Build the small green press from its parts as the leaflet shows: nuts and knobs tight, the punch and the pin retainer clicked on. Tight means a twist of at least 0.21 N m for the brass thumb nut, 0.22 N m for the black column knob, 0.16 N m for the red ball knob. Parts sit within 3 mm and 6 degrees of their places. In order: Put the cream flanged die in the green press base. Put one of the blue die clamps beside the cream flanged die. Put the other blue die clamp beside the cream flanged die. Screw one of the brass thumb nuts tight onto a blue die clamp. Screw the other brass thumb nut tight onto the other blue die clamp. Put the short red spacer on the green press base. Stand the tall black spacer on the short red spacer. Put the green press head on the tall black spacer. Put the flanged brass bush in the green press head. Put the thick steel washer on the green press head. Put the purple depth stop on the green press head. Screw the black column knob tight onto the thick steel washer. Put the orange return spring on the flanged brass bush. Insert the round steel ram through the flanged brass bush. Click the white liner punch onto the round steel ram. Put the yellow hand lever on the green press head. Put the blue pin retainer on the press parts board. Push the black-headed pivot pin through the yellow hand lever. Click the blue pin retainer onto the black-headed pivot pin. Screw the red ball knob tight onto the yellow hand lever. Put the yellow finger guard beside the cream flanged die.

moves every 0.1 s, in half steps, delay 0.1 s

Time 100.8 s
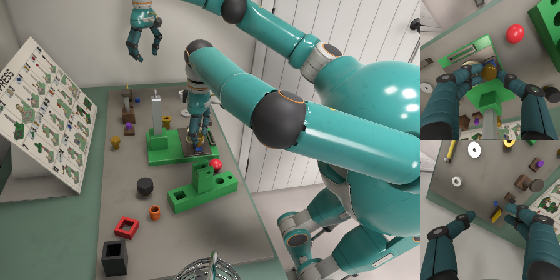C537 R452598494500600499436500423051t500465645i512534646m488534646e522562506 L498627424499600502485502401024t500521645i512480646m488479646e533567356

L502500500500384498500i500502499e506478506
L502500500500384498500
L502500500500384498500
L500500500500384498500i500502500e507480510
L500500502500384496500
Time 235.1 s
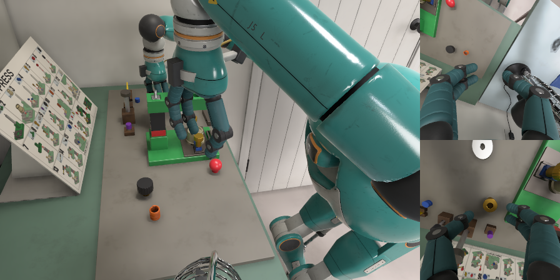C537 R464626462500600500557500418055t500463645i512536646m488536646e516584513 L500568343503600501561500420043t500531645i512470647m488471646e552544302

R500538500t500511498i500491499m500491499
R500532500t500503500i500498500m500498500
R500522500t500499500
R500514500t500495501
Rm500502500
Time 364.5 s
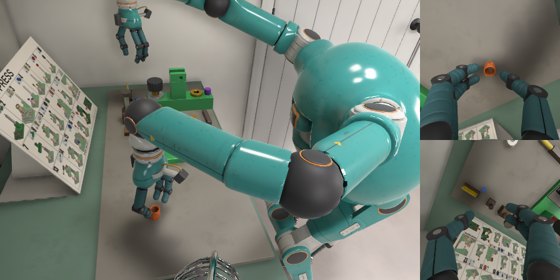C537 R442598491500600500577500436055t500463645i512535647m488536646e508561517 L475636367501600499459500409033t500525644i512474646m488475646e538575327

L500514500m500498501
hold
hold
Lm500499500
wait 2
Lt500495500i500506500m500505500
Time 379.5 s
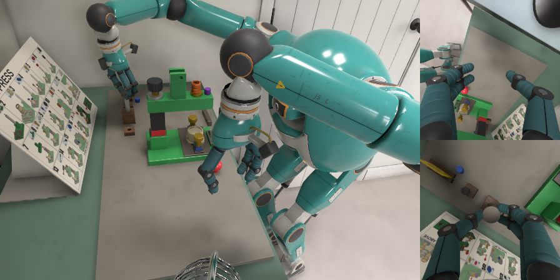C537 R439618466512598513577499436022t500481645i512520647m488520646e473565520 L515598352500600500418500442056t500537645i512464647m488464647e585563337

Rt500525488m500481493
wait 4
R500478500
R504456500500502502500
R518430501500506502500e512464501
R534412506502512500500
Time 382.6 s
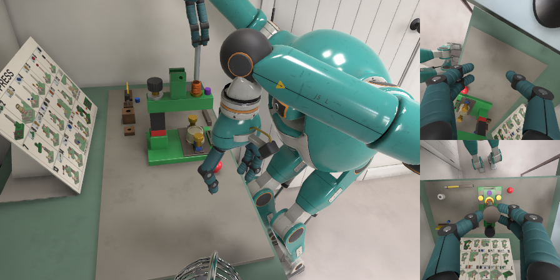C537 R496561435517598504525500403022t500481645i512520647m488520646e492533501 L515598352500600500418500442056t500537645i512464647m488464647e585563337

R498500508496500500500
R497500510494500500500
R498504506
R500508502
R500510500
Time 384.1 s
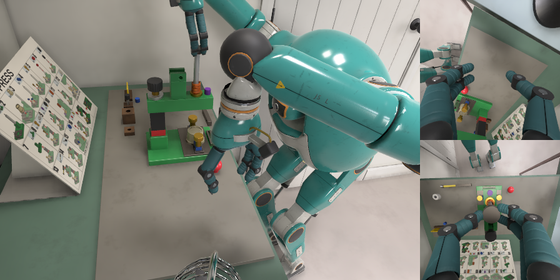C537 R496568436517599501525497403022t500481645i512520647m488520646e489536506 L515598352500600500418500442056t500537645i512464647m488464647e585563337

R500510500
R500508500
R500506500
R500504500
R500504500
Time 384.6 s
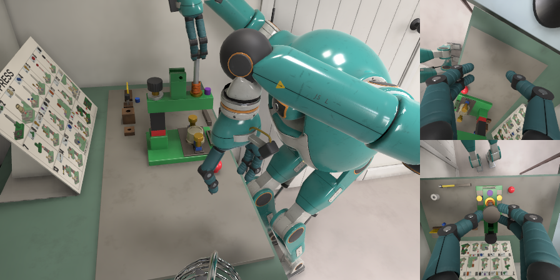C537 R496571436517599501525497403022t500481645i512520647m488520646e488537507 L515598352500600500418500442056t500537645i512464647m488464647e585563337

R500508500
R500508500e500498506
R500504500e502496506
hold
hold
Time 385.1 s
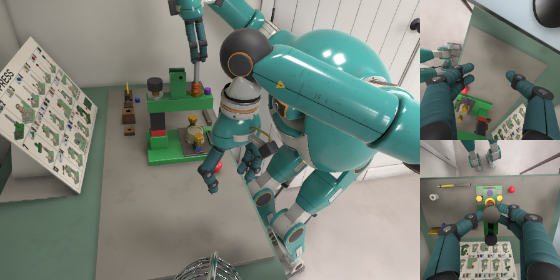C537 R496572436517599501525497403022t500481645i512520647m488520646e488537507 L515598352500600500418500442056t500537645i512464647m488464647e585563337

hold
R500516500
R500532500
R500544500
R498548502
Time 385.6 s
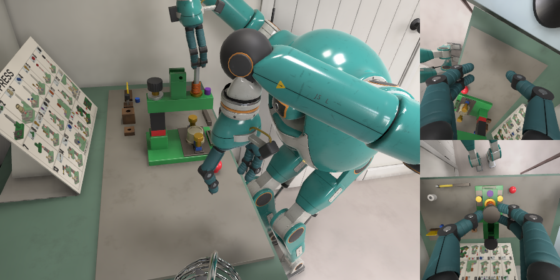C537 R496577436517599501525497403022t500481645i512520647m488520646e487538508 L515598352500600500418500442056t500537645i512464647m488464647e585563337

R500544500
R500534500498500500500e494508508
R500522500
R500512500
R500508500
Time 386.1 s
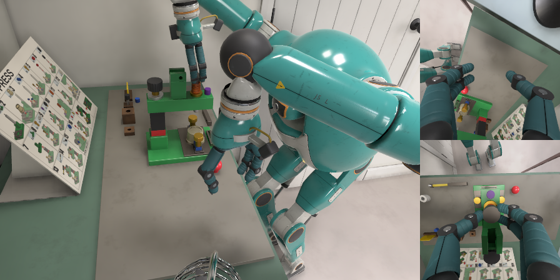C537 R496587436517599500525496403022t500481645i512520647m488520646e484541510 L515598352500600500418500442056t500537645i512464647m488464647e585563337

R500506500
R500504500
R500502500
hold
hold
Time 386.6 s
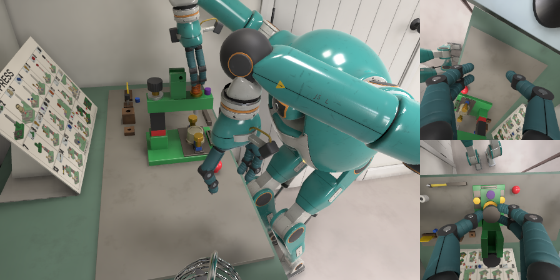C537 R496588436517599500525496403022t500481645i512520647m488520646e484542510 L515598352500600500418500442056t500537645i512464647m488464647e585563337

R500500500t500518493i500483494m500484494
Rt500506498i500494498m500495498
Rt500499500i500501500m500501500
Rt500498500i500502500m500502500
Rt500497500i500503500m500503500
Rt500496500i500504500m500504500
Rt500492500i500506500m500507500
Rt500494500m500505500
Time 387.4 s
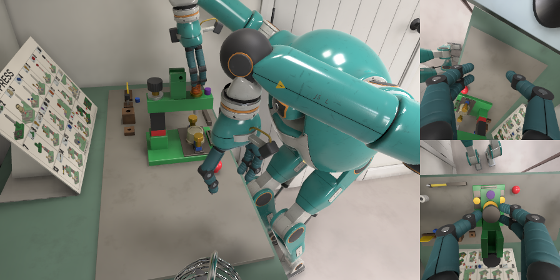C537 R496588436517599500525496403030t500477646i512524647m488523647e484542510 L515598352500600500418500442056t500537645i512464647m488464647e585563337

Ri500503500m500503500
hold
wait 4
R500498500
R500486500502500502500
R500470500
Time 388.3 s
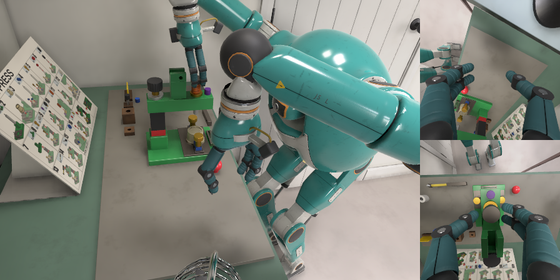C537 R496588436516599500525496403040t500471646i512528647m488528647e484542510 L515598352500600500418500442056t500537645i512464647m488464647e585563337

R500456498504500502500
R500446500
R500452500504500500500e517478485
R500464500
R500476500
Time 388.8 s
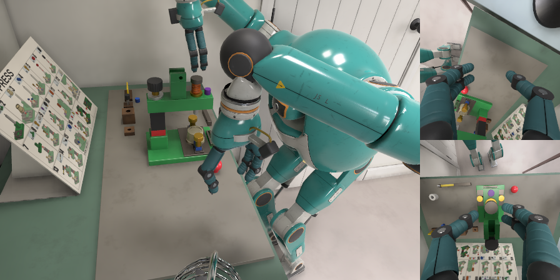C537 R496576436516599503525499403040t500471646i512528647m488528647e487538507 L515598352500600500418500442056t500537645i512464647m488464647e585563337

R500484500
R500492500
hold
hold
hold
B499503496
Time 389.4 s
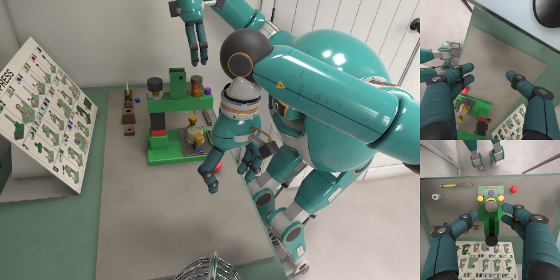C537 R496573436516599504525500403040t500471646i512528647m488528647e488537506 L515598352500600500418500442056t500537645i512464647m488464647e585563337

B497508490
B495513483
B493518476
B491523469
B489528464
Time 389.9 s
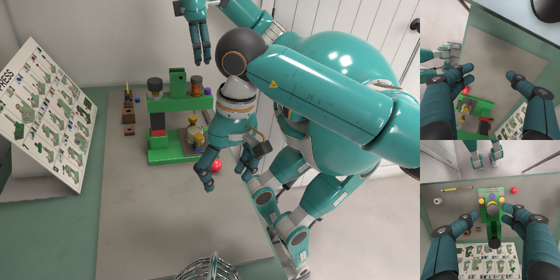C537 R499573438516599503519499402040t500471646i512528647m488528647e494537507 L513598353501600499415500447056t500537645i512464647m488464647e582563335

B488531459
B488534455
B487536453
B487537451
B486538450
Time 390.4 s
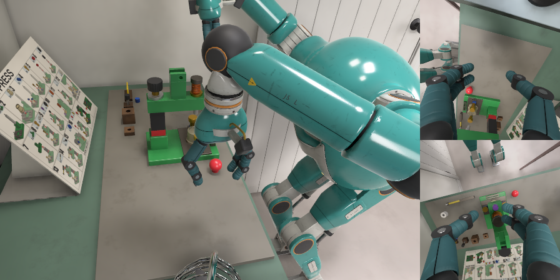C537 R508573442516599500503499400040t500471646i512528647m488528647e514537511 L508598356500600499408500461056t500537645i512464647m488464647e574563326

B486537451
B487536453
B488534455
B489531458
B490527463
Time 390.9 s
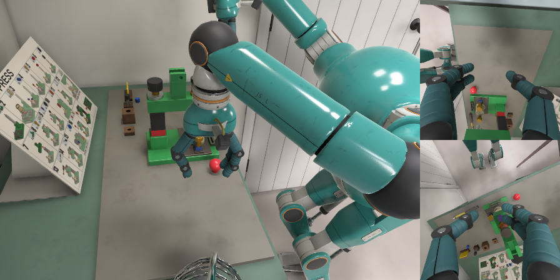C537 R519573444516599497485499401040t500471646i512528647m488528647e536537511 L503598359500600499402500478056t500537645i512464647m488464647e563563319

B491523469
B493519475
B494514482
B496508489
hold
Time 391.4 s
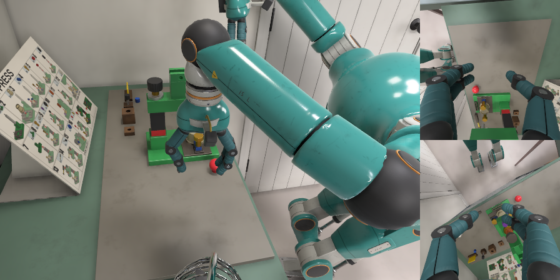C537 R524573444515599496476500403040t500471646i512528647m488528647e550537509 L501598361500600499401500488056t500537645i512464647m488464647e556563315

hold
hold
hold
hold
hold
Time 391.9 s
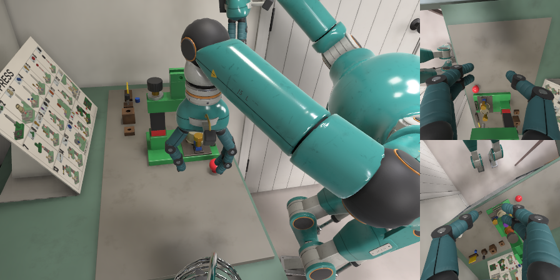C537 R524573445515599496476500403040t500471646i512528647m488528647e551537509 L501598362500600499401500488056t500537645i512464647m488464647e555563315

R500500500
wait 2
R493510512502504504500t500495500i500504500m500505500
R483522527504508508500t500492500i500508500m500508500
R471536548509514512500t500492500
R459548562511518515500m500505500
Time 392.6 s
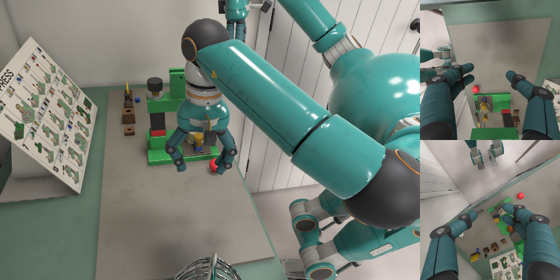C537 R523575447513599497473500404047t500467646i512531647m488531647e551537511 L501598362500600499401500488056t500537645i512464647m488464647e555563315

R452558573513522519500
R448562579515524521500e512516543
R448564581515526521500e514514539
R448564579515526521500
R446564579515524521500
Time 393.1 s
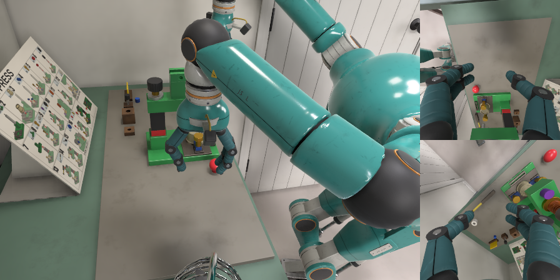C537 R510591466496600508453505412057t500462646i512536647m488536647e554542523 L501598362500600499401500488056t500537645i512464647m488464647e555563315

R446566581515524523500
R448566581515526523500
R448566581515526521500e499522520
R446564579515524521500e497520514
R446564577515524521500
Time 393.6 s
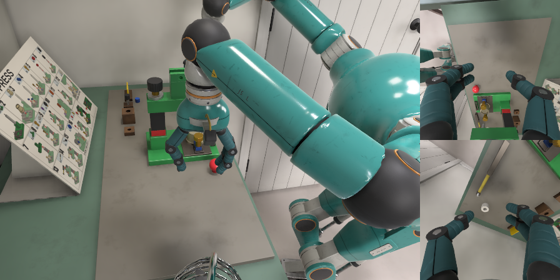C537 R495608488481595524432505426057t500462646i512536647m488536647e554549531 L501598362500600499401500488056t500537645i512464647m488464647e555563315

R452560573515522521500
R457554564513520519500
R472548544509514514500
R485542521
R494530506502502502500
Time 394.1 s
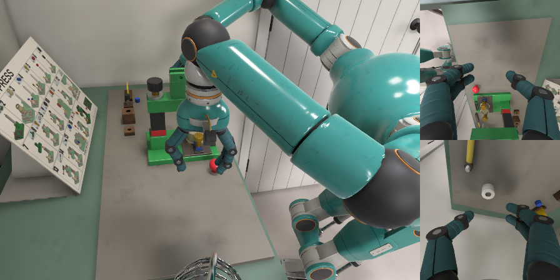C537 R483624506472587540419501441057t500462646i512536647m488536647e552556533 L501598362500600499401500488056t500537645i512464647m488464647e555563315

R500518502
R502508498
hold
R500500500
hold
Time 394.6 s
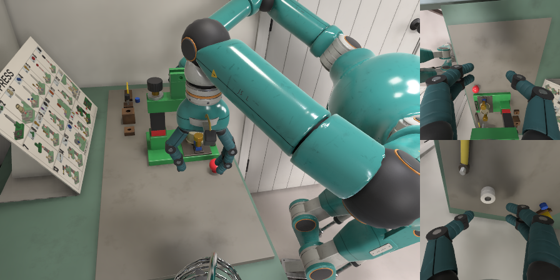C537 R482628507471587541419500442057t500462646i512536647m488536647e551558533 L501598362500600499401500488056t500537645i512464647m488464647e555563315

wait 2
R500510506498500500500t500501500i500499500m500499500
R501522510t500508499i500494499m500494499e502504506
R501536510t500503500i500496500m500497500e498508502
R500540504t500507499i500494499m500495499e494512500
R500538500t500515496i500487497m500488498e492514498
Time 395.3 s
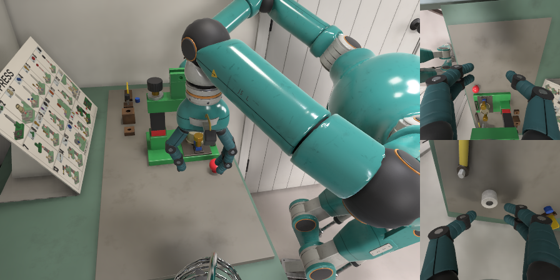C537 R482634509471587540419500442048t500467645i512532647m488533646e551559534 L501598362500600499401500488056t500537645i512464647m488464647e555563315

R500530498498500502500t500501500i500499500m500499500
R500524500t500496501i500503501m500502501
R500514500
R500506500
hold
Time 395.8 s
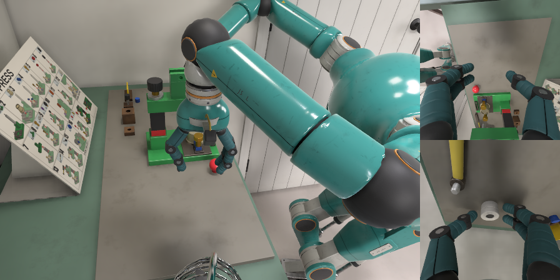C537 R482640509471587539419499442046t500468645i512531647m488531647e549562533 L501598362500600499401500488056t500537645i512464647m488464647e555563315

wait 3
Rt500502500i500498500m500498500
R500502500502502498500t500510498i500491498m500492498
R500504502t500503500i500497500m500498500
Rt500512497i500490498m500491498
R500502500t500498501i500501501m500501501
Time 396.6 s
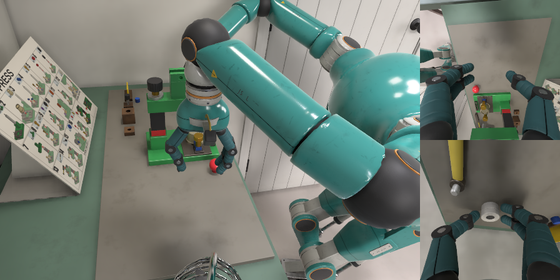C537 R482641509472587540418500443037t500473645i512526646m488527646e549562533 L501598362500600499401500488056t500537645i512464647m488464647e555563315

R500502500
R500504500i500504501
R500504500i500504501
R500500500i500505501
hold
Ri500505501
Ri500505500
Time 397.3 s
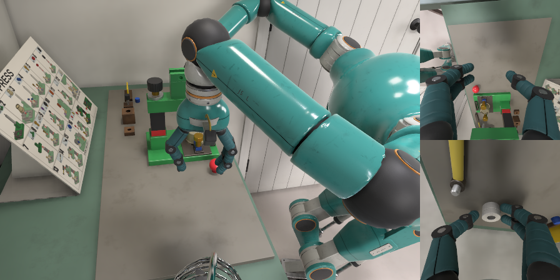C537 R482641509472587540418500443038t500472645i512526646m488527647e549562533 L501598362500600499401500488056t500537645i512464647m488464647e555563315

hold
hold
Rt500505500i500497500m500495500
hold
Rt500505500i500496500m500495500
Rt500505500i500495500m500495500
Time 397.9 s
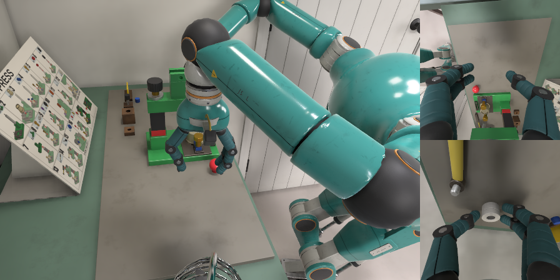C537 R482641509472587540418500443034t500475645i512528646m488524647e549562533 L501598362500600499401500488056t500537645i512464647m488464647e555563315

Rt500505500m500495500
Rt500499500i500496500m500499500
Rt500499500i500495500
Ri500495500m500500499
hold
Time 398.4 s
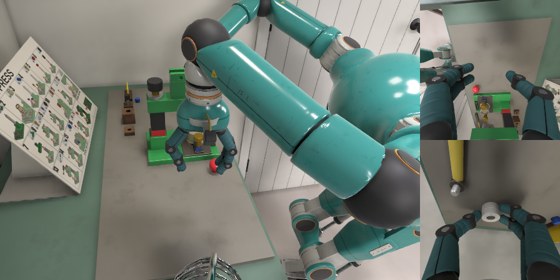C537 R482641509472587540418500443029t500477646i512523646m488523647e549562533 L501598362500600499401500488056t500537645i512464647m488464647e555563315

Ri500495500
Rt500502500i500499500m500499500
Rt500514495i500490497m500490497
Rt500525489i500482493m500481494
Rt500530485i500476490m500476491
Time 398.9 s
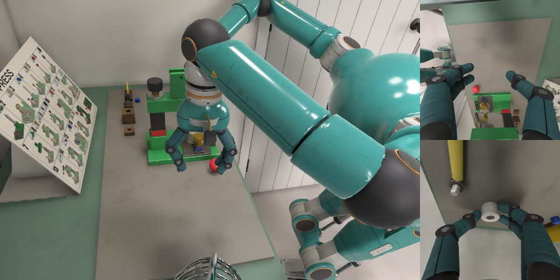C537 R482641509472587540418500443027t500478646i512521647m488522646e549562533 L501598362500600499401500488056t500537645i512464647m488464647e555563315

Rt500522490i500481492m500481493
Rt500519492i500483494m500484494
hold
hold
L500482500t500495500i500505500m500505500
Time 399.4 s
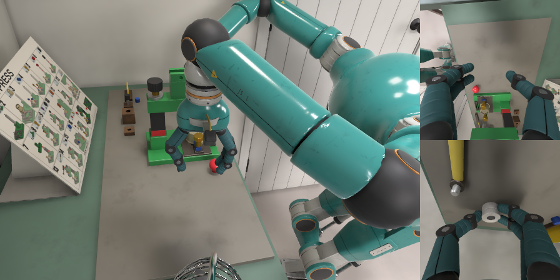C537 R482641509472587540418500443024t500480644i512520646m488521646e549562533 L501598362500600499401500488056t500537645i512464647m488464647e555563315

L502462502500498500500
L507442518500490500500t500499500i500501500m500501500e495466522
L516434537498478498500t500495499i500504499m500505499e500446532
L530448564496462496500t500499500i500501500m500501500e496444540
L539472586494448496500t500494499i500505499m500505499e488456545
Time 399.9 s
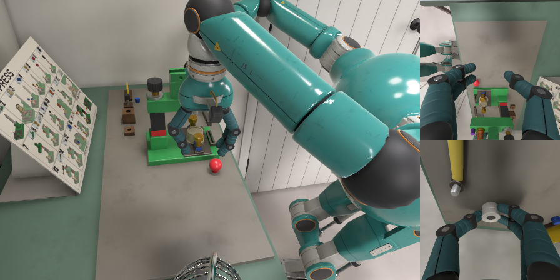C537 R482641509472587540418500443024t500480644i512520646m488521646e549562533 L503587365501600499402500480049t500534645i512467647m488467647e555556319

L541486596494442496500t500500501i500501500m500500501e483466549
L539488596496442496500t500501500m500499500e481468555
L529486595496442496500i500499500m500499500e479470563
L517486593496440494500t500501500e478470571
Rm500483494 L503486594496440494500
